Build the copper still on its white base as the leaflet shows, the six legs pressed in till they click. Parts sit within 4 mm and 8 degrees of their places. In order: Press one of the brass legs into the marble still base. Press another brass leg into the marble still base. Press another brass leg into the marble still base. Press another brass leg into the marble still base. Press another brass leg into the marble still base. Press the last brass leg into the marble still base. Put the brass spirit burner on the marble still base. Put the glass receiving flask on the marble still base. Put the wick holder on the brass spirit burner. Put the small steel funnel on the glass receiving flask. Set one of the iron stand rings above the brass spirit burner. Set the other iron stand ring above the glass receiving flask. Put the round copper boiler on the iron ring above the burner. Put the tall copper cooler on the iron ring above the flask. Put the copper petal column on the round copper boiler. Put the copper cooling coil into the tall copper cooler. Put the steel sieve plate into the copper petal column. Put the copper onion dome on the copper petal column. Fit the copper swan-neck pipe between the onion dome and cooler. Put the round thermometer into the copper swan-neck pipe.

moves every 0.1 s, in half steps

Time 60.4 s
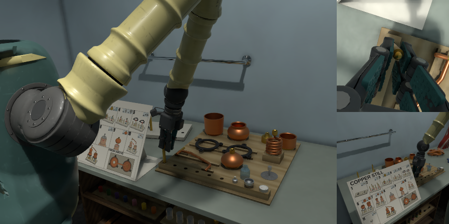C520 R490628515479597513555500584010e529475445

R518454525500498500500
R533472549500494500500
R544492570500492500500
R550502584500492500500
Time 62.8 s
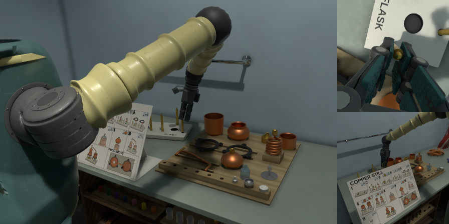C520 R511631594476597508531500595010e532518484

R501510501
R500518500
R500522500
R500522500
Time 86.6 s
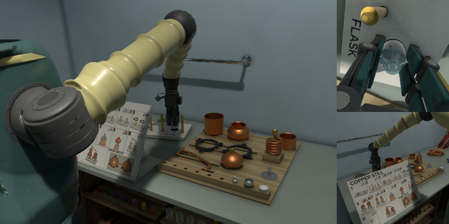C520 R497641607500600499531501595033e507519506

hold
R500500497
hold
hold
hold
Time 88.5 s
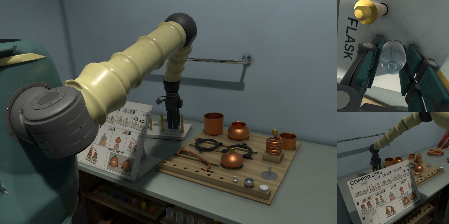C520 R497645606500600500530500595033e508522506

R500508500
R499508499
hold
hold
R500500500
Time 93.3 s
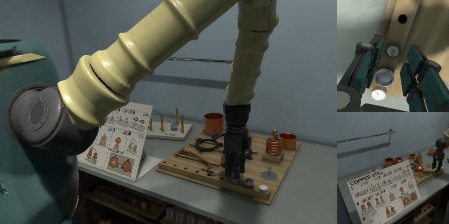C520 R550638476500600500555500584036e543481409

hold
hold
hold
R499498501
hold
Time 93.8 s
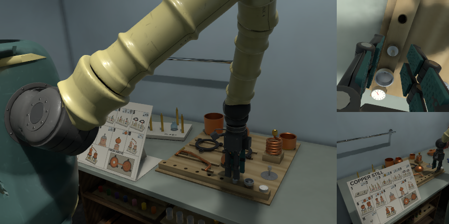C520 R550638476500600499555501584036e543481409

R499500501
hold
hold
R500516500
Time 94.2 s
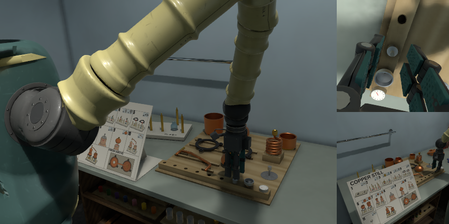C520 R550638476500600499555501584036e543481410

R501532499
R500534497
R499528499503502500500
R499514499
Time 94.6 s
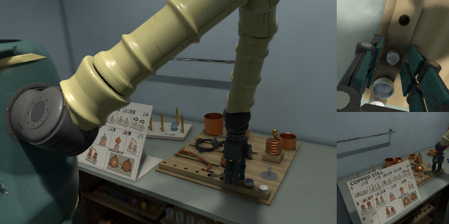C520 R550645476500600500555500583036e545484415

R499504501500500500500
hold
R499500501500500500464
R500498500
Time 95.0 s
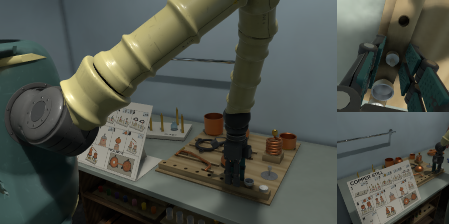C520 R550646476500600500555500583022e545484415

hold
hold
hold
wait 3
R499476501
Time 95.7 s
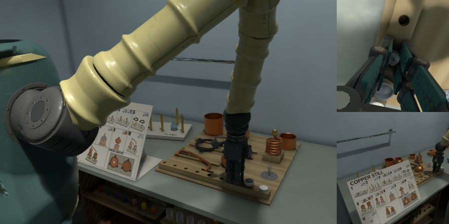C520 R550645476500600500555500583013e545484415

R495452506
R481444526500498500500e482474484
R467452548500496500500e484478512
R455468570499496499500e482482546
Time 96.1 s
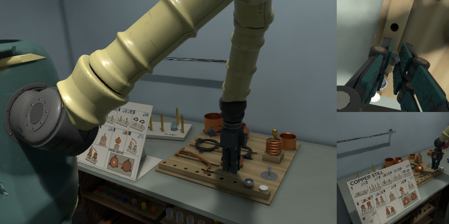C520 R547636480500600501554500584013e541479413

R446478586500496500500
R440484592500496500500
R439484593500494500500
R439484593501494501500
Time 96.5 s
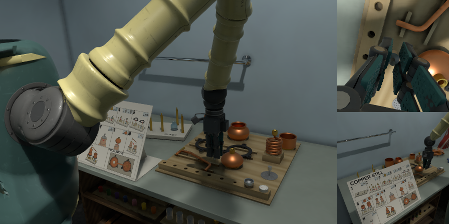C520 R534631501501600499551500586013e536476430

R440484592501496501500e480504566
R440486592501496501500
R440486592501494501500
R439484593501494501500
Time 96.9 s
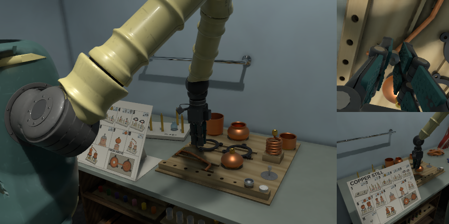C520 R520628521500600499548501588013e530477446

R442484593501496499500
R440486592501496499500e472510566
R440486592501494501500e474516561
R442486590501494501500e470516562
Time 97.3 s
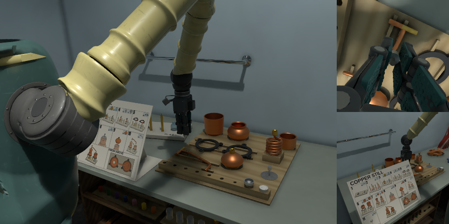C520 R507624542500600499544500590013e523479462

R440484592501496501500e467516562
R439484593500496500500e465516562
R440486592501494499500e463520561
R440486592503494500500e463522561
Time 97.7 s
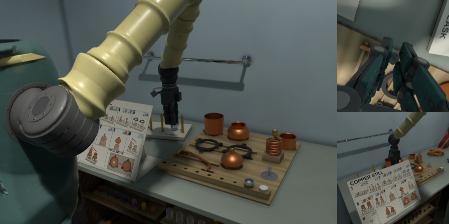C520 R494621562500600499540501591013e515483476

R440486592501496501500
R440486592500496500500
R440486592501494499500
R440486592503494500500
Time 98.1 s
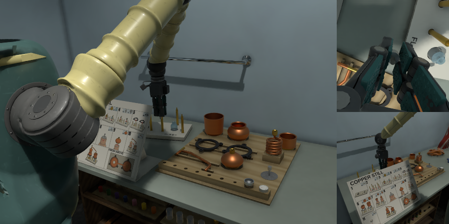C520 R482618580500600499538501593013e506488490

R440484592501496501500
R443486592500496500500e456542557
R442492593501494499500
R442510590503494500500
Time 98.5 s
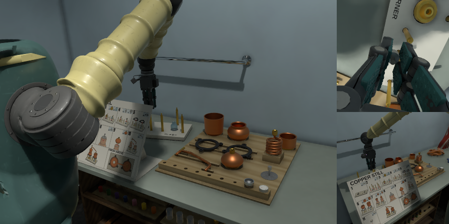C520 R467615603500600499533501594013e495497503

R446530583503496500500
R456558566
R470580548503498500500
R483578528503498500500
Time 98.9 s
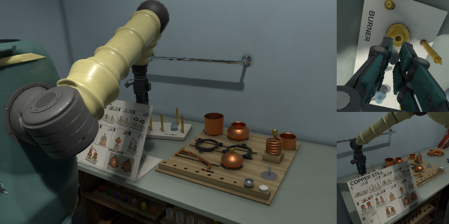C520 R457627618500600499531501595013e485512515

R493558510e494542519
R499532501e502522507
Re503508503
hold
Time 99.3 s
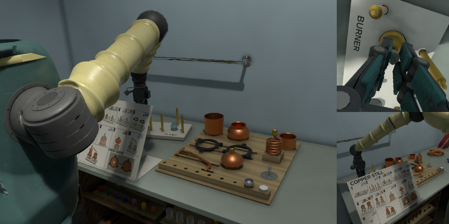C520 R456635619500600500531500595013e484518518

hold
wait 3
R501498499
hold
hold
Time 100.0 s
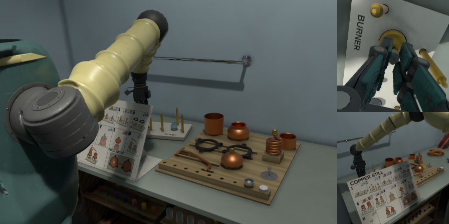C520 R457634619500600500531500595013e484518517

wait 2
R500502500
R501506499499498501500
R501508499
R500508500
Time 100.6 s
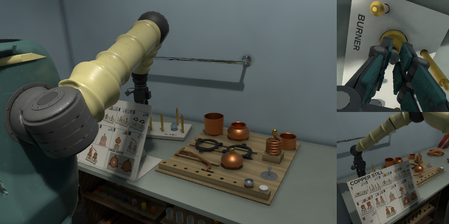C520 R457636619499600500530501595013e485519518

R499508499
R499510499
R500510500
R500510500
